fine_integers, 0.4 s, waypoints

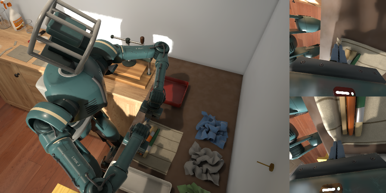R 310 -81 42, -23 0 -97, 97 -5 -23, 2. L 320 127 41, -21 1 -98, 97 -6 -21, 2. Base. Camera 529 -540 1017, -21 63 -75, 95 33 1
31015,-8135,4242,-21567,-20438,2553,168,31952,12696,4060,-21712,-20396,2278,169,0,0,0

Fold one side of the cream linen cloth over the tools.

33232,-8428,5242,-20688,-19613,4143,98,34169,12402,5060,-20827,-19560,3854,146,-55,7,1
